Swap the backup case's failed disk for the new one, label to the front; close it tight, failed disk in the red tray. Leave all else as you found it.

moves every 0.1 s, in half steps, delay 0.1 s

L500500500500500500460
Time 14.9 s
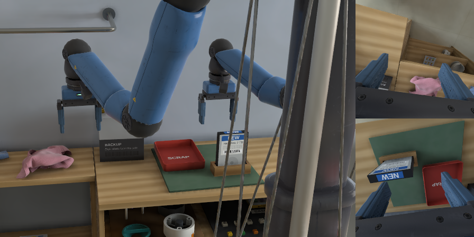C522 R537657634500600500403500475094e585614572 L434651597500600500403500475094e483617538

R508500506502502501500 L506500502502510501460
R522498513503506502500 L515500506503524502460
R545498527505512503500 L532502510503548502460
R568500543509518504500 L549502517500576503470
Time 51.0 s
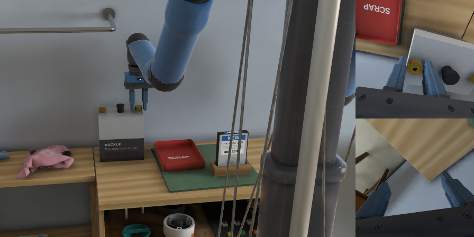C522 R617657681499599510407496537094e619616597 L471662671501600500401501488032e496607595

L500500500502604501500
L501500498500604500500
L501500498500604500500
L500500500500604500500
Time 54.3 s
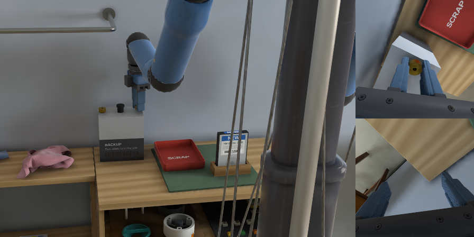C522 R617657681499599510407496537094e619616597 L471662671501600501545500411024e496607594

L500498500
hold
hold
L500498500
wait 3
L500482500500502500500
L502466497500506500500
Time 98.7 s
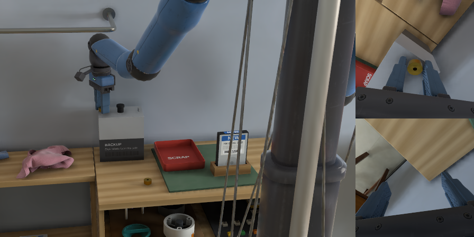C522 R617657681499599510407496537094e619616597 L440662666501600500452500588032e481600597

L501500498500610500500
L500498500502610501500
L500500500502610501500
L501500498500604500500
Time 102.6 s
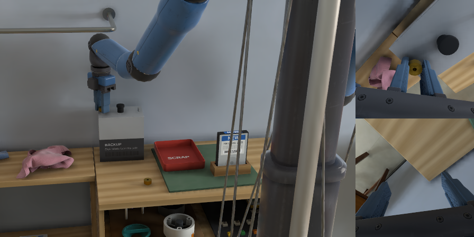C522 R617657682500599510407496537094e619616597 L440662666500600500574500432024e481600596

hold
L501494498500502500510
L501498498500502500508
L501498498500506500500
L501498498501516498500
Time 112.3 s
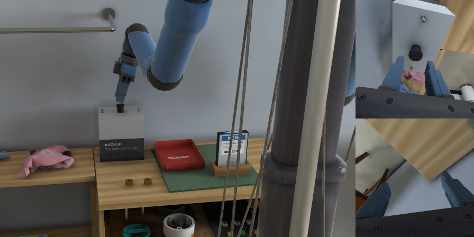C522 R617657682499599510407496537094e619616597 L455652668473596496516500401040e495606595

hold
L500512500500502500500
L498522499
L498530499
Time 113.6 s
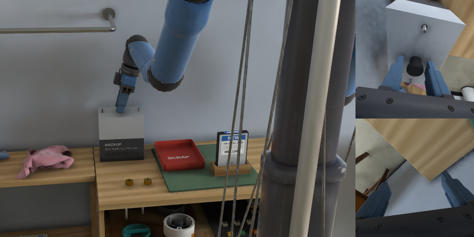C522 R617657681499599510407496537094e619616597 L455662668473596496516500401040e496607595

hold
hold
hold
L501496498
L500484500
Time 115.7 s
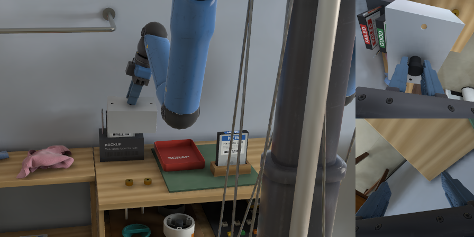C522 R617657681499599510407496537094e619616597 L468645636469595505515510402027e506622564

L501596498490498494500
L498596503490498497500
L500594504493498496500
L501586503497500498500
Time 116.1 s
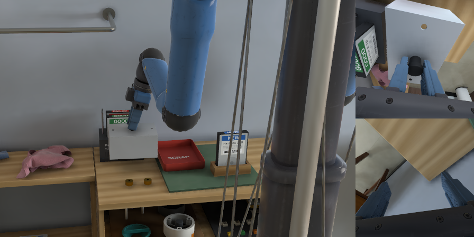C522 R617657681500599510407496537094e619616597 L468667636472596497517501401027e507623562

L501572503
L502552501
L501530498
L501514498
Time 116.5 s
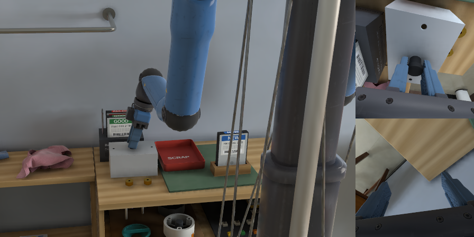C522 R617657681500599510407496537094e619616597 L468682636473596496517500401027e507623562

hold
hold
hold
L500500500500500500510
L500500500500500500509
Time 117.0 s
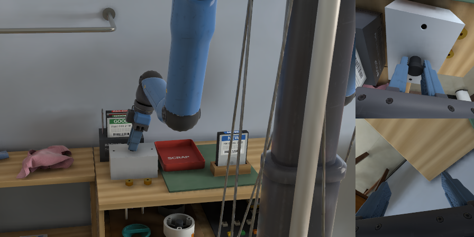C522 R617657681499599510407496537094e619616597 L468683636473596496517500401027e507623562

hold
hold
L500494500
L500478500
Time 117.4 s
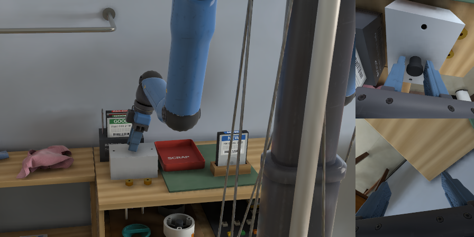C522 R617657681499599510407496537094e619616597 L468683636473596496517500401036e507623562

L500464500498504499500
L501458498495518497500
L500452500491538495500
L500442500484566491500
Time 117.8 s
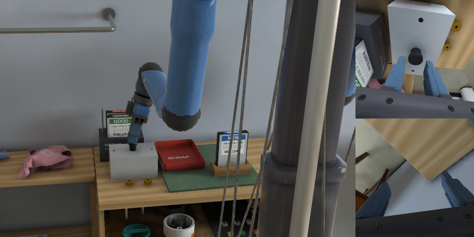C522 R617657681499599510407496537094e619616597 L468675636474596496506498400036e507623562

L499438502479590488500
L498442508477602487500
L496450516479604488500
L493460528481604489500
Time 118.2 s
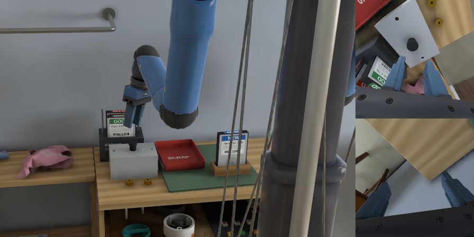C522 R617657681499599510407496537094e619616597 L468662638480598498441486421036e505622564

L487474539481604489500
L483486550484606488500
L478496559486606488500
L477502565490606490500
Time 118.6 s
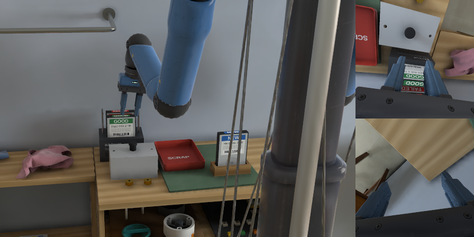C522 R617657681499599510407496537094e619616597 L465657647487599498401487490036e501618574

L477502565492606489500
L478502563494606490500
L477502565496606491500
L478502563498604492500
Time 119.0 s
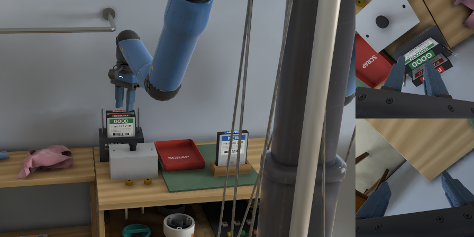C522 R617657681499599510407496537094e619616597 L459658662495600499425497566036e494611587

L480502560499596493500
L485502544501572494500
L490500526500546496500
L496498511501522498500
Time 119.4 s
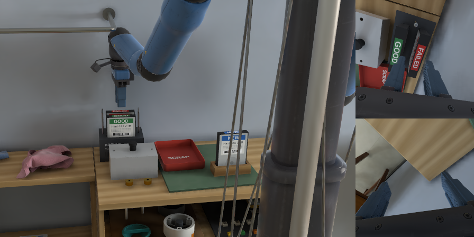C522 R617657682500599510407496537094e619616597 L455659673500600500478500598036e488601599

hold
hold
hold
L501514498500500500495
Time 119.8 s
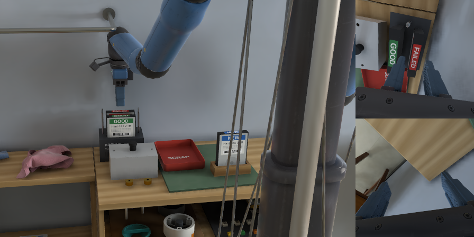C522 R617657681499599510407496537094e619616597 L455658674500600500484500599036e487599601

L499530497
L498538499
L500540500
L500542500
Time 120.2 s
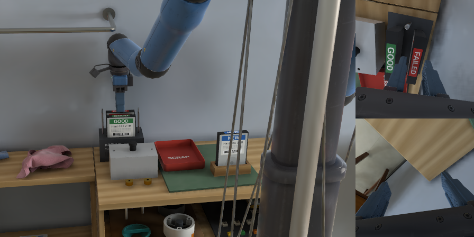C522 R617657681499599510407496537094e619616597 L455665674501600500484500599031e487599601

L500540500
L500540500
L501540498
L501534498
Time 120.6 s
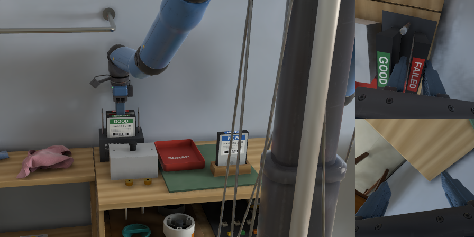C522 R617657681499599510407496537094e619616597 L455674674501600500484500599031e486597603

L500526500
L500514500
L500504500
hold
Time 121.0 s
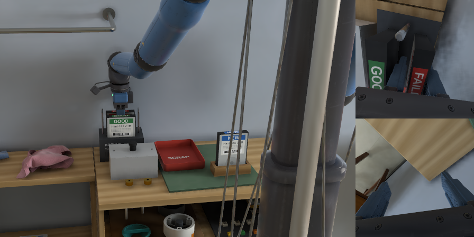C522 R617657681499599510407496537094e619616597 L455679674501600500484500599031e485595604

hold
L500500500500500500477
hold
hold
hold
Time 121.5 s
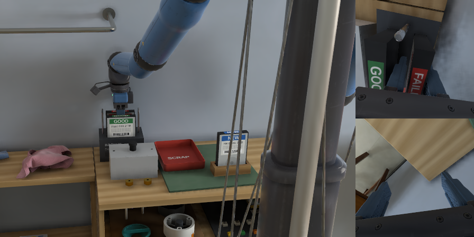C522 R617657681499599510407496537094e619616597 L455680674501600500484500599031e485595605

hold
hold
L501496498
L501482498
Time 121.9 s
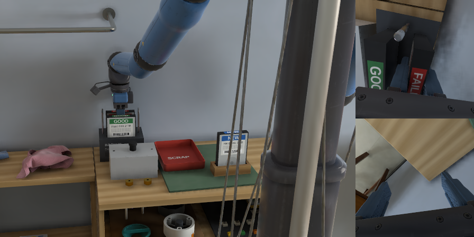C522 R617657681499599510407496537094e619616597 L455679674501600500484500599024e485595605

L500464500
L500440500
L500420500
L501416498502500501500
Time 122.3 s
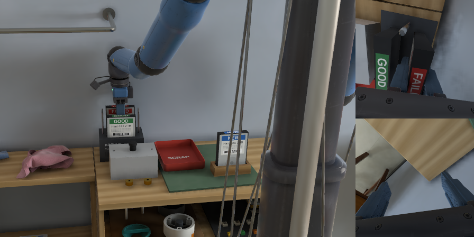C522 R617657682500599510407496537094e619616597 L455673674501600500484500599024e486598602

L506426501504500500500
L528452507511500501500
L552476513514498503500
L576490515518498505500
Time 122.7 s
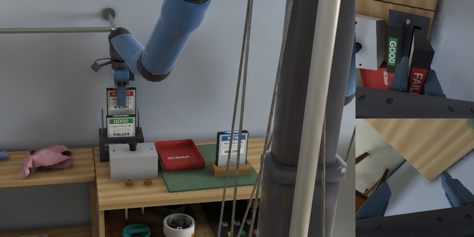C522 R617657681500599510407496537094e619616597 L457658675500600505484495599024e489602598

L591494517520496505500
L599498516523496504500
L596498513523498504500
L595504498525498505500
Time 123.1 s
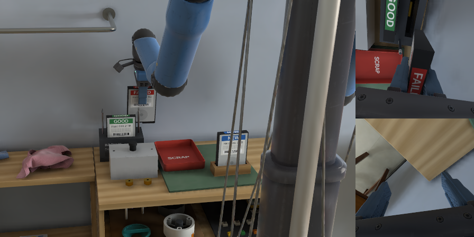C522 R617657682500599510407496537094e619616597 L476657679496598520482480596024e500610590

L589512481525496505500
L578522459525496505500
L569526447524498502500
L558532441524498502500
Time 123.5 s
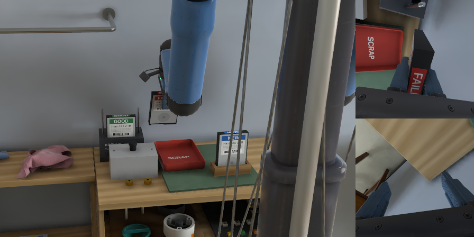C522 R617657682500599510407496537094e619616597 L496660675491592538481461590024e510619574

L545536448521498503500
L526536466515498502500
L510530487511500501500
L504518497
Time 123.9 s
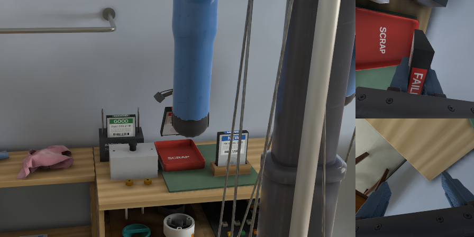C522 R617657681499599510407496537094e619616597 L506668665488585551480447583024e513624555

hold
hold
hold
hold
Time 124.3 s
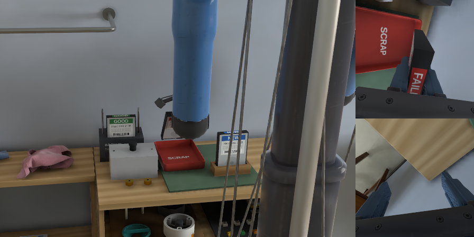C522 R617657682500599510407496537094e619616597 L507671665488584553481446582024e513624553

hold
L500496500502500501500
L500494500
hold
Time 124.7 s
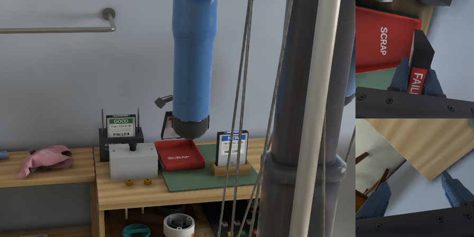C522 R617657681499599510407496537094e619616597 L507671664488584553481446582024e513624553

hold
hold
L499512497
L497530496
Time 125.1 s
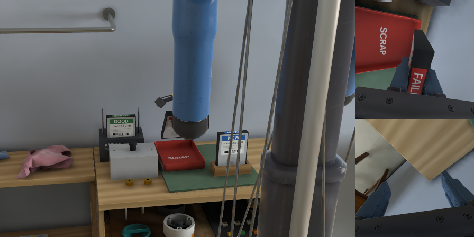C522 R617657681499599510407496537094e619616597 L507671665488584553481445582024e513624553

L497538498
L496536503500502500500
L498530508
L498520508
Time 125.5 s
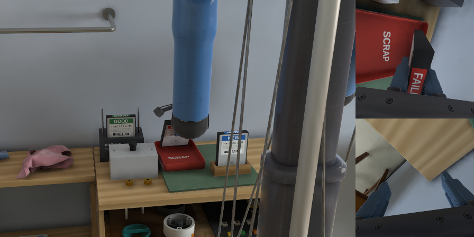C522 R617657681500599510407496537094e619616597 L506680665489584553482446582024e513624554

L500508504
hold
hold
hold
L499498497500500500538
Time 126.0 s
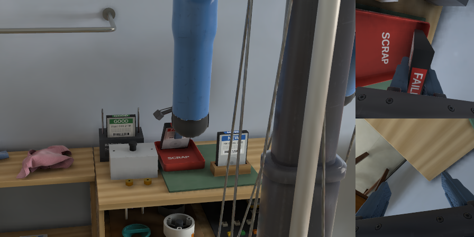C522 R617657681499599510407496537094e619616597 L506682666489584553482446582024e513624555

hold
L500498500
hold
hold
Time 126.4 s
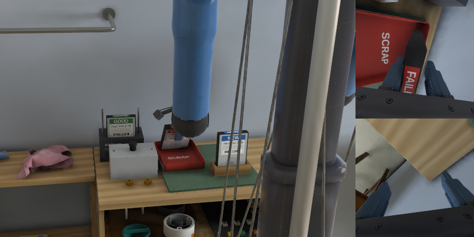C522 R617657681499599510407496537094e619616597 L506682666489584553481446582047e513624555

hold
hold
hold
L502502492
L504506481
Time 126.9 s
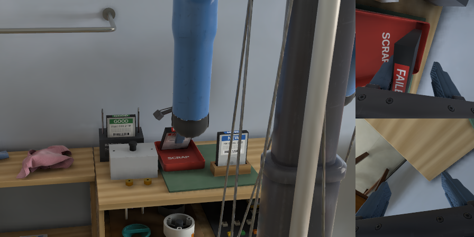C522 R617657681499599510407496537094e619616597 L506682666489584553481446582062e513624555

L506514469
L508520461
L509528459
L509532464
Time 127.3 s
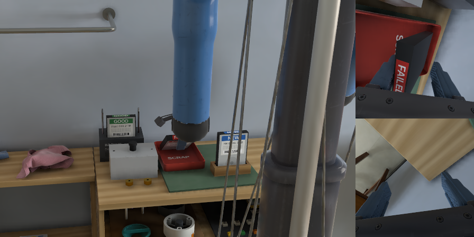C522 R617657681499599510407496537094e619616597 L507686659488584553482446582062e513625549

L507532472
L504532481
L502526488
L502520492
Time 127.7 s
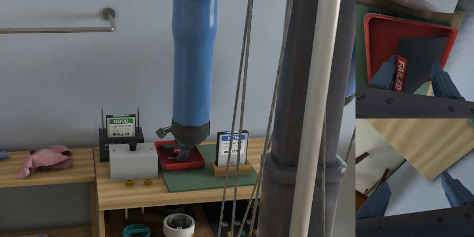C522 R617657681499599510407496537094e619616597 L509694653489584553481446582062e513625544

L503514495
hold
hold
L500498500
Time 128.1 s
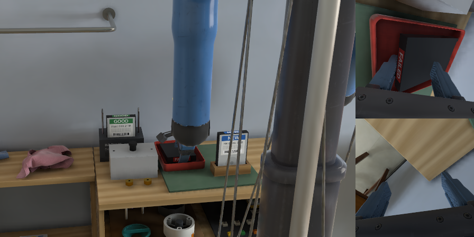C522 R617657681499599510407496537094e619616597 L509696652489584553482446582062e513625544

hold
hold
L500486491
L504470481
L506454473499498502500
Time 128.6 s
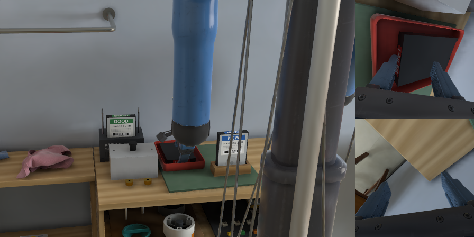C522 R617657681499599510407496537094e619616597 L509695652489584553481446582062e513625543

L507438472496498500500
L506422478488500498500
L508412486480500495500
L522412489473498494500
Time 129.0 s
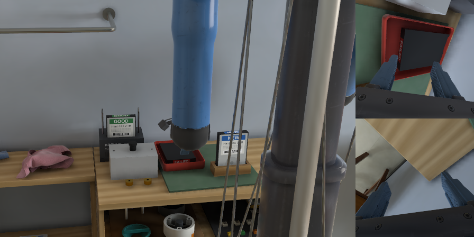C522 R617657681499599510407496537094e619616597 L510681646489586549481450584062e512625538

L541418488470498492500
L565436486468498491500
L584458481468498491500
L595478478472498493500
